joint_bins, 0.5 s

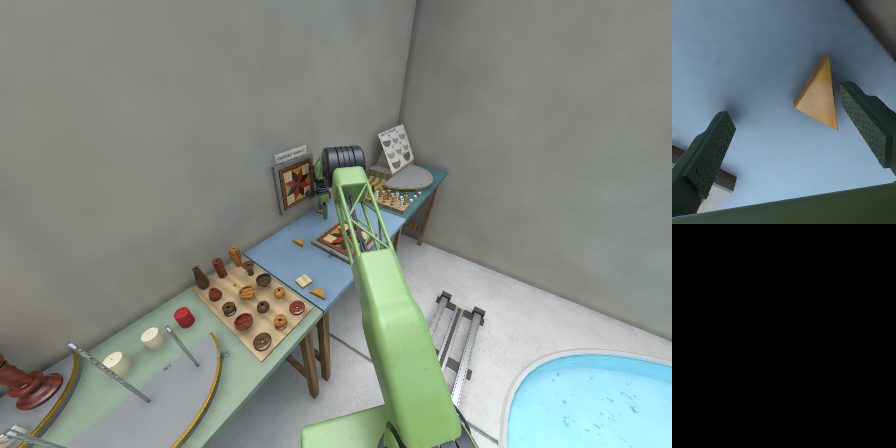R joints -1 61 59 0 59 -94, 1108 20 22, 0 0 -100, 100 10 0, 98. Torso joints 554. Base. Head -12 36. Camera 26 176 721, 79 -17 -58, -21 -98 0

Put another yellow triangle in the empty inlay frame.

128 129 129 128 126 128 118 128 128 128 128 128 128
